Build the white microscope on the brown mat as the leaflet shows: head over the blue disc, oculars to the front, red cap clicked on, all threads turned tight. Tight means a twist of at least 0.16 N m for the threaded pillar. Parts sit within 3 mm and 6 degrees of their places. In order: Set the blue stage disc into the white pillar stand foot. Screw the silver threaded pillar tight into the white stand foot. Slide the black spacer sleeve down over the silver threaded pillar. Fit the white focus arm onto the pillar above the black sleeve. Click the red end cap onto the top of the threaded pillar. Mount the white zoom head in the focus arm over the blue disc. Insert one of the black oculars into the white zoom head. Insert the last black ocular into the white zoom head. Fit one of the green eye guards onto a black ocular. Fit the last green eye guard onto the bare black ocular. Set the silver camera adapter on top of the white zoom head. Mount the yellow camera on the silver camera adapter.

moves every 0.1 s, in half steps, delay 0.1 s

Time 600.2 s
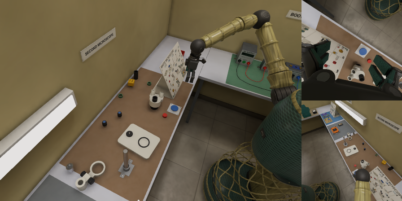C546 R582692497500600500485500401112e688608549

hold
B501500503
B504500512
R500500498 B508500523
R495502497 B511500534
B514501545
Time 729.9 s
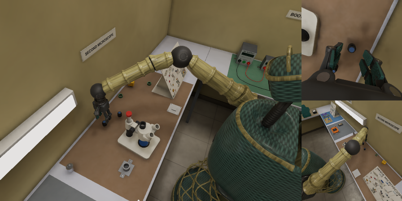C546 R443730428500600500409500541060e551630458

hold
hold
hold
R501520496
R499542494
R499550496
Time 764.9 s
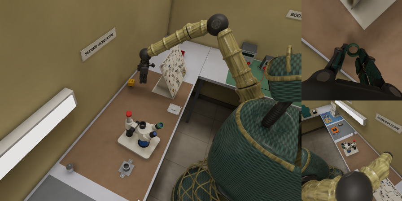C546 R500722517494600504510504401034e602596493

R486418399503502508500
R496420395504502509500
R503424394504502511500e534434431
R511430390504500511500e538438428
R517434389504500511500e541440420
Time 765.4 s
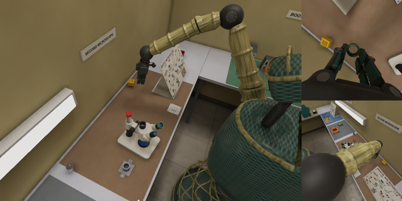C546 R499701488485598508507510401034e610577472

R520438387506502511500e541442413
R524442384506502511500e543444409
R526448384504502511500e544450403
R528454381504502511500e547456398
R529458379506502511500
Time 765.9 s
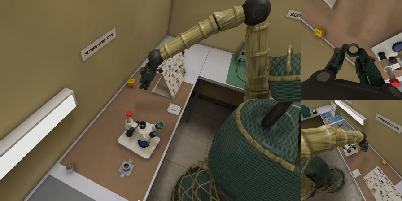C546 R506685456474595515504516401034e622561444

R529462377506500511500
R529470377504500511500e545474401
R529478377504502511500e541484456
R527486375504502511500e529494505
R527494375504500511500e515498514
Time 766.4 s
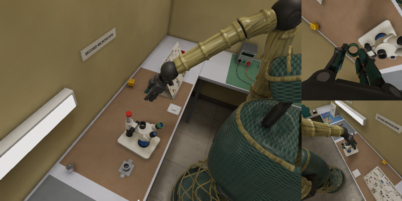C546 R514677422464591521500523403034e634555424

R526502373504500511500e498500500
R526512371506502511500e487502482
R524524384504502509500e478506467
R523532400503500508500e475506462
R521534421501500506500e470508471
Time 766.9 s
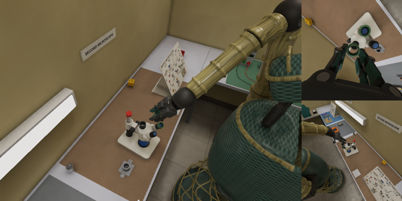C546 R522680389455585527496528404034e631556416

R516534440501500504500e467510486
R511528461e469510497
R506520479500500500500e476506502
R503510491e486504502
R502504498e496502501
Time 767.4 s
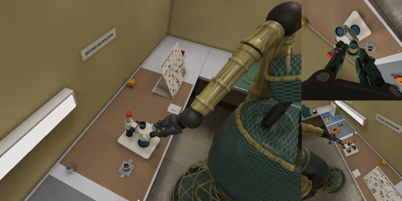C546 R526687377453583528495529405034e624558413

Re500500502
hold
R498502500e494502503
R489512504e473508517
R479522508e453516533
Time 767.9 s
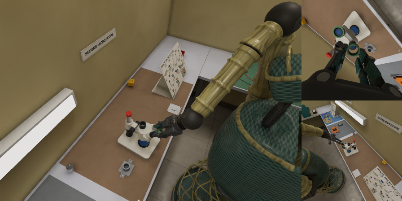C546 R526688377453583528495529405034e622559415

R479526510500500498500e453518531
R485522509e461516523
R491516506502500500500e471512519
R492514503e475512519
R492512503e477512520
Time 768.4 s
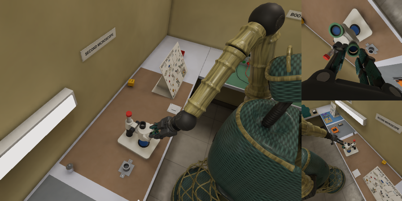C546 R521694379453584529495530405034e611563422

R494510503e480510522
Re488506514
hold
hold
R500502500500500500511
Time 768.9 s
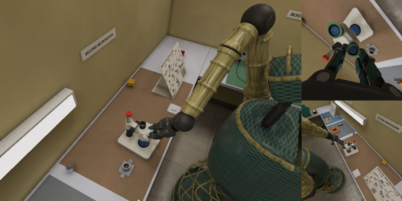C546 R520695379453584529495530405034e609564425

hold
hold
hold
R504492497e499500514
R513478492e497504541
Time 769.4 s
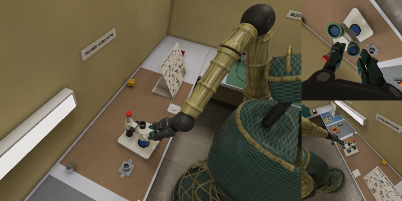C546 R520695379453584529495530405045e608564427

R518466489e498508557
R522462488e496510560
R518466489e500506545
R513476492e506500521
R509486492e505498507
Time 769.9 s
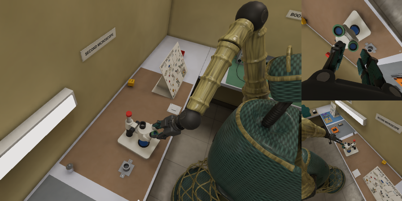C546 R525686377453584529495530405045e609566439

Re502498502
hold
hold
hold
B500500501
